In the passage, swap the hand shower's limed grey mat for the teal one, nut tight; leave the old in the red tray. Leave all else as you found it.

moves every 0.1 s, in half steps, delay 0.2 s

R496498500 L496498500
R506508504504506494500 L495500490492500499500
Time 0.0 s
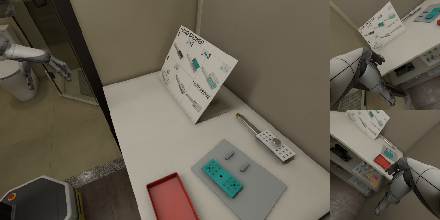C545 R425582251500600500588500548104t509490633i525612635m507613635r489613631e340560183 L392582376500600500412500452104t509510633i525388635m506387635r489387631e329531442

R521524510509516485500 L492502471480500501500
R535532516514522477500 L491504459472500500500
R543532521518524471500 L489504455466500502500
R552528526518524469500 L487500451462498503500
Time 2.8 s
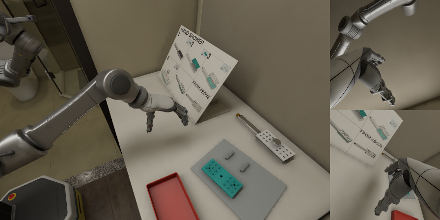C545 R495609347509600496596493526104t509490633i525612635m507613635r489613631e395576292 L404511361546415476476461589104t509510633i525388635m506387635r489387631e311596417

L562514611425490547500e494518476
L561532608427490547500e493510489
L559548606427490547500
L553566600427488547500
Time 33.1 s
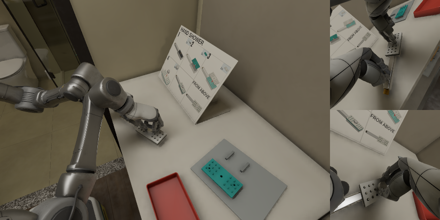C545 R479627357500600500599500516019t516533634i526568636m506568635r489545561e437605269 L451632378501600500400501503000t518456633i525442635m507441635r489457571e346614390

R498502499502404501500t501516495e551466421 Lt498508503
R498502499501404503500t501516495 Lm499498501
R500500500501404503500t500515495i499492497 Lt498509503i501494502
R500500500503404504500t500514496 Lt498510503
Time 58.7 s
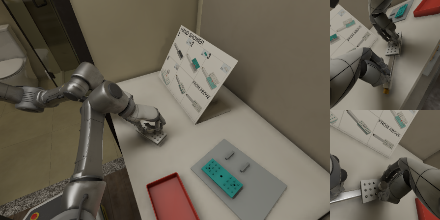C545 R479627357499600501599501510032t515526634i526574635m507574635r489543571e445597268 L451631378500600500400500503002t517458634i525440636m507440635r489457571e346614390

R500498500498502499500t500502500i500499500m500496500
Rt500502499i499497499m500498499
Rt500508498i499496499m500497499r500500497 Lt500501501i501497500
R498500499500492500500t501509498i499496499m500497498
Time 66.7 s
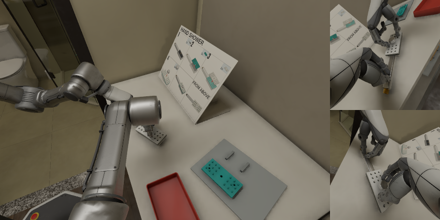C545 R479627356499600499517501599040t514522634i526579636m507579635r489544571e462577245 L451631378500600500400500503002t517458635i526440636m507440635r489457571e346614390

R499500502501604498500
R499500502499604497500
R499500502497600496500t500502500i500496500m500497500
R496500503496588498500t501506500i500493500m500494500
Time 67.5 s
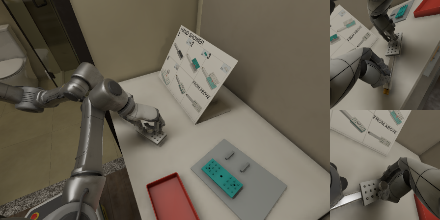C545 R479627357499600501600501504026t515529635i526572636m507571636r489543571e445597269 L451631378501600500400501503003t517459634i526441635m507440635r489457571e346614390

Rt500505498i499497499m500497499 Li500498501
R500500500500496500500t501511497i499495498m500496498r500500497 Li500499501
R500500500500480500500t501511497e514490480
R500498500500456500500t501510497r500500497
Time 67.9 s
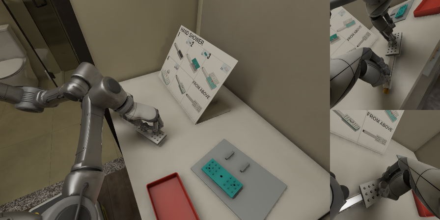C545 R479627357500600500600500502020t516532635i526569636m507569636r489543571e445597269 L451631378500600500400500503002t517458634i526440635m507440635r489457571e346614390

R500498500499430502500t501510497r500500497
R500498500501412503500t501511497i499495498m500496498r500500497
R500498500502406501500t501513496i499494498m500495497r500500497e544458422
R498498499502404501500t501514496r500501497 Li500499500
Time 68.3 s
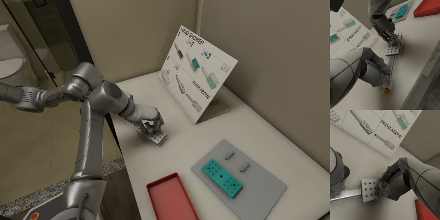C545 R479628357500600499587501549019t516533634i526568635m507568635r489544566e451593257 L451631378500600500400500503002t517458634i526440635m507440635r489457571e346614390

R500498500502404501500t501513496m500495498r500501497
R500498500503404504500t501513496r500501497 Lt499503500
R500496500503402504500t501513496r500501498
R500496500503404504500t500513496r500501498 Lt499503501
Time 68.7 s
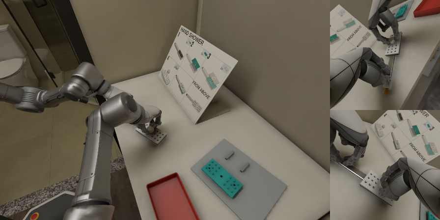C545 R479628356501600499542501591018t516534634i526568635m507568634r489544563e460580246 L451631378500600500400500503002t517458634i526440635m507440635r489457571e346614390

R500498500501406503500t500513496r500501499 Li500499501
R500498500499404502500t500513496r500501499
R499496502501404503500t500512496
R498496504501404503500t500512496m500494498
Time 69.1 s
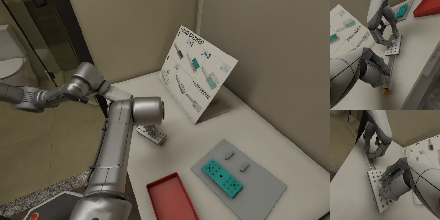C545 R479628356501600499471501596018t516534634i526568635m507569634r489546561e467565251 L451631378500600500400500503002t517459634i526440635m507440635r489457571e346614390

R496498503499402502500t500512496
R496498503499408502500t500512497
R496496503499430502500t500512497
R496496500497454501500t500508498i499496499m500496499
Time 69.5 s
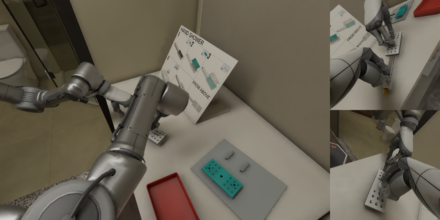C545 R479628356500600501415500553018t516534633i526568635m507569635r489546560e465562272 L451631378500600500400500504002t517459634i525441636m507440635r489457571e346614390

R496498500498476499500t500502499i500499500m500499500
R497500501498490499500t500500499i500501500m500501500 Li500498500
Ri500501500m500501500
R498498499499506502500t500501500i500502500m500502500
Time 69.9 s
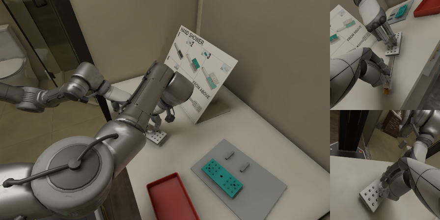C545 R479627357500600501403500526020t516532634i526568635m507569635r489546560e462561280 L451631378500600500400500504002t517459634i525441636m507440635r489457571e346614390

R498498499500534500500t500501500
R498500499498564499500t500498500i500504500m500504500e518512424 Li500499501
R499500497500586500500t499493500i500508500m500507500r500498504
R499500497502598501500t498491500m500507500r500497507
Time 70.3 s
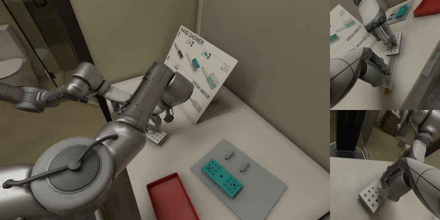C545 R479627357500600500409500541023t515531634i526570635m507571635r489546560e465562272 L451631378500600500400500504002t517458634i525440635m507440635r489457571e346614390

R499500497502604501500t499494500i499505500r500497507
R498500499503604499500r500499506
R496500500503600499500r500500504e484548434
R495500502504598500500r500501503 Li501498500
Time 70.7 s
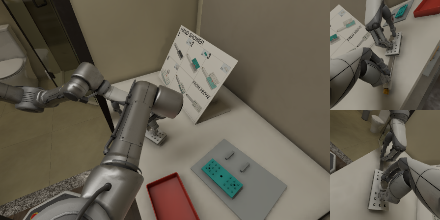C545 R479628356500600498470502595039t514523634i526578635m507578635r489543568e467565251 L451631378500600500400500503002t517459634i525440636m507440635r489457571e346614390

R496500503503602499500e461584480
R496500503501602498500r500500501
R498500504502604496500
R499500502500604496500
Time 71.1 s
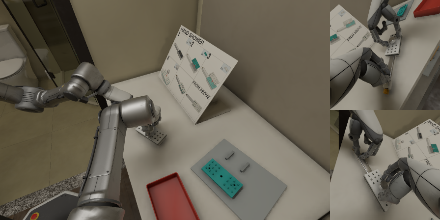C545 R479627356498600499534501594039t514523634i525578635m507578635r489544571e459581246 L451631378500600500400500503002t517458634i526440635m507440635r489457571e346614390

R499500502499604497500 Li500499501
R499500502499600497500t500501500i500498500m500499500 Li500500501
R497500501497590496500t501504500i500495500m500495500e463528587
R497500501496572498500t501508500i500492500m500492500
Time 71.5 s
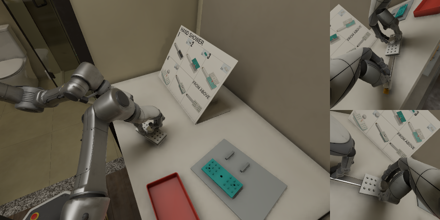C545 R479627357498600501590501544039t514523634i525578635m507578635r489543571e449594260 L451631378500600500400500503002t517458634i526440635m507440635r489457571e346614390

R497500501496540498500t502510500i500493500m500490500
R498500499496514498500t501508501m500496500
Rt500502500i500496500m500496500 Li501498500
Rt500499500i500499500m500499500
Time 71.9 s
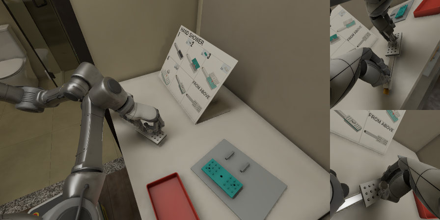C545 R479627357499600500600501502022t515531634i525570635m507569635r489543571e445597269 L451631378501600500400501503002t517459635i525441636m507440635r489457571e346614390

R500500500500496500500t500504498i500497499m500497499r500500498
R499500502500482500500t501510497i499496498m500496498r500500497
R500500500500462500500t501511497i499495499m500495498r500500497
R500498500500438500500t501511497i499494499m500494498r500500497e531480439 Lt499504500
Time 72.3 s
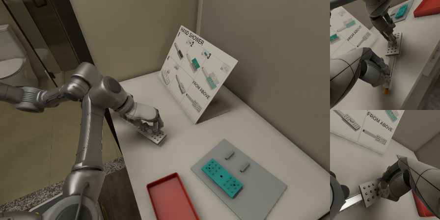C545 R479627357500600500600500505021t515532634i526569635m507568635r489543570e446596268 L451631378500600500400500503002t517458634i526440635m507440635r489457571e346614390

R500498500502418501500t501511497r500500497 Li500499500
R500498500502410501500t501512497i499493498m500494498r500500497
R498498499502410501500t501512497r500500497
R498498499502410501500t501512497r500501497e541442445 Lt500502501i500498501
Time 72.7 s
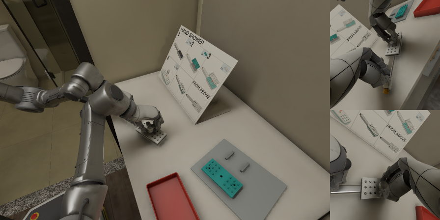C545 R479628357500600499585500552019t516533633i525568635m507567635r489543566e453591254 L451632378500600500400500503003t517459634i526441635m507440635r489457571e346614390

R498498499503414504500t500512497r500501497
R500498500503432504500t500512497
R499498502504454502500t500512497r500501498 Lt500501501
R497494501502470501500t500512497 Li500498501
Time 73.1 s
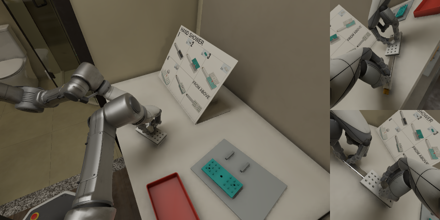C545 R479627356500600499537501593019t516533634i525568635m507567635r489544562e461579245 L451632378500600500400500503003t517459634i526441635m507440635r489457571e346614390

R497490501502482501500t500512496r500501499
R497488501499486502500t500512496r500502499
R500490500499488502500t500512496 Li500498501
R500494500500492500500t500512497 Lt500501501
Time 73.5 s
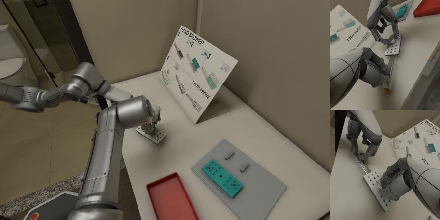C545 R479626356500600500515500599019t516533633i525568635m507567635r489546561e463574245 L451631378500600500400500504002t517459634i525441635m507440635r489457571e346614390

Rt500512497
R499498502t500512497
Rt500512497
Rt500512497
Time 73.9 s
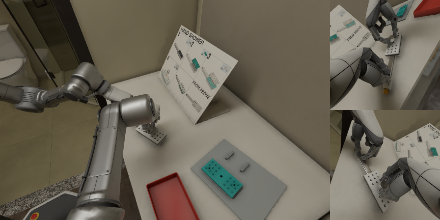C545 R479625356500600500511500599019t516533634i525568635m507567635r489547560e464573245 L451631378500600500400500504002t517458635i525440636m507440635r489457571e346614390

Rt500512497
Rt500512496e489522504
Rt500512496e472558511
Rt500512496e457580519 Lt500502500i501498500
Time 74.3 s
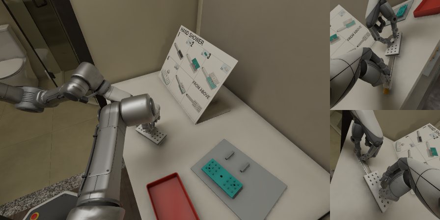C545 R479625357500600500511500599019t516533634i525568635m507567635r489547560e463575245 L451631378500600500400500504002t517458635i525440636m507440635r489457571e346614390

Rt500512497e448584527
Rt500512497e444580535 Lt500503500
Rt500512497e440576543
Rt500512497e436570551
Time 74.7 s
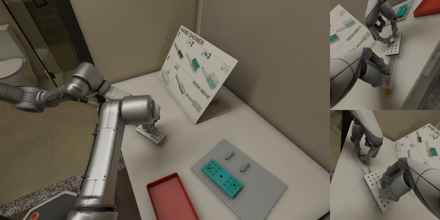C545 R479625357499600501511499599019t516533633i525568635m507567635r489547560e452592250 L451631378500600500400500503002t517458634i526440635m507440635r489457571e346614390

Rt500512497e433562558
Rt500512497e431554566 Lt500502501
Rt500512496e435542566
Rt500512496e459522544 Li501498501
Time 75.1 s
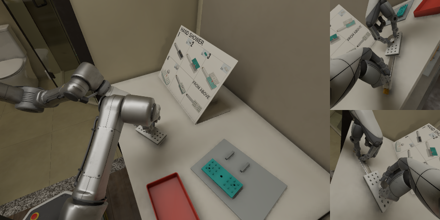C545 R479625356499600501511499599019t516533634i525568635m507567635r489547560e438606261 L451632378500600500400500503003t517459634i526440635m507440635r489457571e346614390

Rt500512496
Rt500512497
Rt500512497 Lt500502501i500498501
Rt500512497
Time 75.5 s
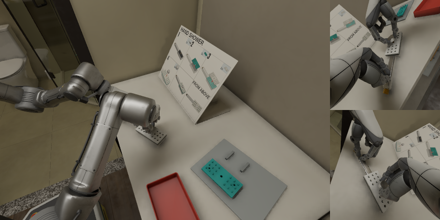C545 R479625357500600500511500599018t516533633i525568635m507567635r489547560e433609266 L451631378500600500400500503002t517459634i526440635m507440635r489457571e346614390

R501494498t500512497 L497508501
R505482491500502500500t500512497 L497490501
R513476475500506500500t500512497 L498470499i500497501
R528482449500512500500t500512496 L504452493500498500500i500499500
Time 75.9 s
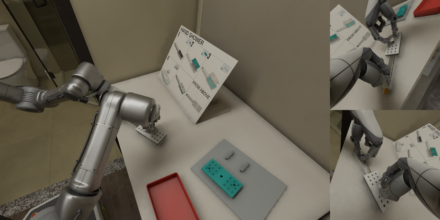C545 R480624356500600500512500599019t516533634i525568635m507567635r489547560e433609266 L451631378500600500400500503004t517460635i526439636m507440635r489457571e346614391

R540492426500516500500t500512496 L508452488500492500500t500502499i500499499m500498500
R549498413500518500500t500512496 L512468486500480500500t499503499i500497499m500495500
R551502414500518500500t500512497 L516484486500472500500t500501500i500499500m500498500
R549506422500518500500t500512497 L520492483502468501500t499503500i500497500m500496500
